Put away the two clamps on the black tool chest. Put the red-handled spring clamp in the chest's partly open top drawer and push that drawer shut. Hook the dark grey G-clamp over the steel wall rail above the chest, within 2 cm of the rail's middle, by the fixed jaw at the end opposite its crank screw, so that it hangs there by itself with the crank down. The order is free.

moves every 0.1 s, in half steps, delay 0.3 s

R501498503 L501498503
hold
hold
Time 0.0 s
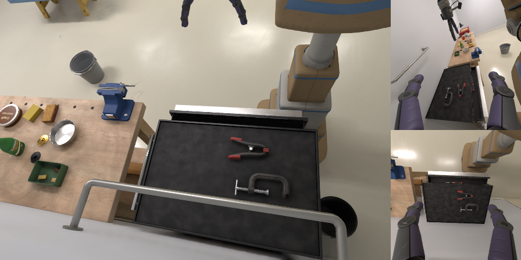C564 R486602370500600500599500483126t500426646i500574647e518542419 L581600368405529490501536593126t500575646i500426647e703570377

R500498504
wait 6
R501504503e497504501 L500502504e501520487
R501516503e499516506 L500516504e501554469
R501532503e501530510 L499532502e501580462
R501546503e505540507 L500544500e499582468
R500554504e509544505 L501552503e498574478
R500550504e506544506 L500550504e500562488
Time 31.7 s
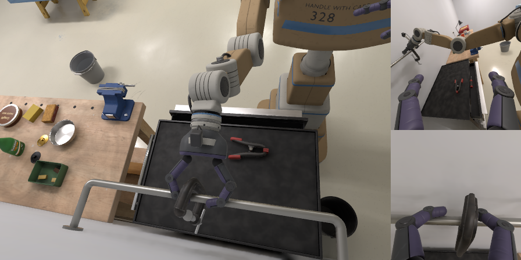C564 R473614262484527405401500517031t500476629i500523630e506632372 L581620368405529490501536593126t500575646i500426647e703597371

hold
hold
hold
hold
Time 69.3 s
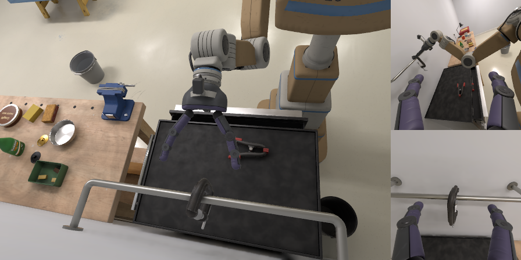C564 R475610285484527405401500517126t500427646i500572647e511643378 L581603368405529490501536593126t500575646i500426647e703579371

R500496504t500505500i500490500
Rt500505500i500489500
Rt500505500i500489500
Rt500507500i500496500
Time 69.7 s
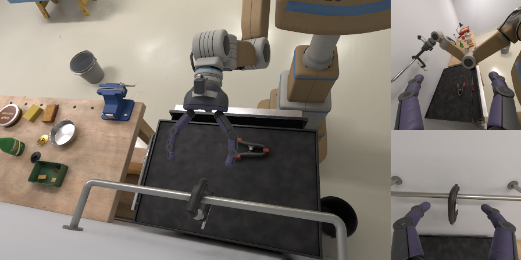C564 R475610285484527405401500517099t500442646i500558647e511644378 L581603368405529490501536593126t500575646i500426647e703579371

Rt500508500i500496500
Rt500500501i500493500
R497496505498500504500t500499500i500498500
R492494507495502513500t500502500e481512510
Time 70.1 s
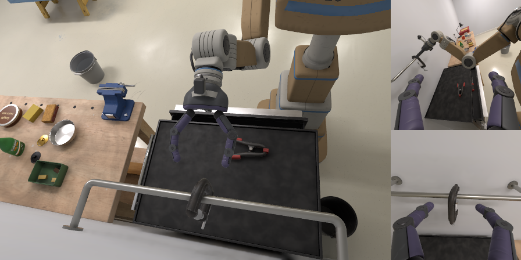C564 R475610285484527405401500517082t500449646i500548647e511644378 L581603368405529490501536593126t500575646i500426647e703579371

R489494508491504525500e461526522
R498498508489502537500t500506500i500491499e443540537
R524514506488494546500t500513499i500477497e433550552
R563544505491480554500t500503500i500496500e421554569
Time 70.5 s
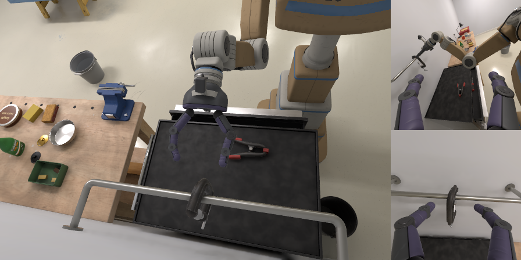C564 R475610285482526405402497518078t500450646i500544647e510645379 L581603368405529490501536593126t500575646i500426647e703579371

R609596510497462555500t500497500i500509501e413554587
R649662527512442550500i500515501e412546602
R681738565528424540500e410536615
R683792623547416526500e412518618
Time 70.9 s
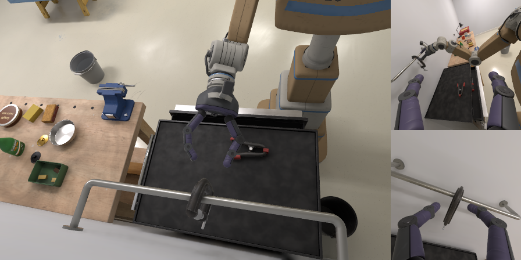C564 R482615286482511402408463513057t500459646i500533646e497655389 L581603368405529490501536593126t500575646i500426647e703579371

R669824691566416513500e417502619
R636810750580424500500e427484608
R599768785586434493500e440474593
R564702779583448491500e452468572
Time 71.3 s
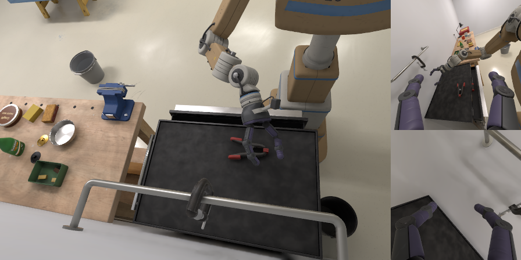C564 R518665303525533409427445460075t500454646i500545646e479663412 L581603368405529490501536593126t500575646i500426647e703579371

R535630731567464491500e467472548
R520578668549478493500e477478529
R508534589527488497500
R502508529
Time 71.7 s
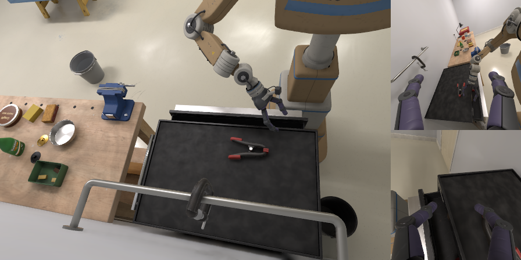C564 R537715358556570455452484414075t500454646i500546646e467659433 L581603369405529490501536593126t500575646i500426647e703579371

R503498504503498499500
hold
hold
hold
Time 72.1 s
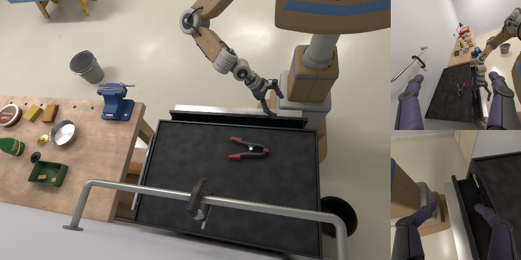C564 R538723375561574471458500409075t500454646i500546646e463656437 L581603368405529490501536593126t500575646i500426647e703579371

hold
R500498500
hold
R502498501
hold
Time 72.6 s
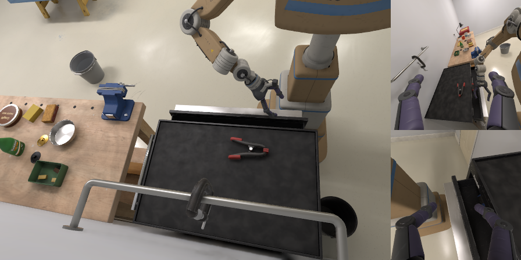C564 R538723375561574472458500409075t500454646i500546646e464656437 L581603369405530490501536593126t500575646i500426647e703579371

hold
R502514501
R502532501
R501550503
R501560503
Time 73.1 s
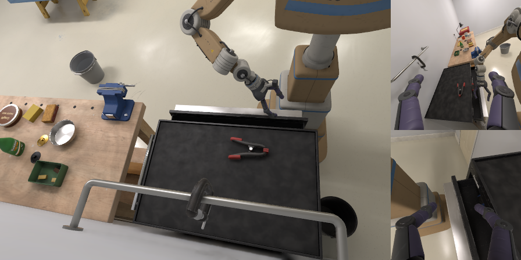C564 R538723375561574472458500409075t500454646i500546646e464656437 L581603368405530490501536593126t500575646i500426647e703579371

R502564505
R502560513
R507538538
R514516567499500502500
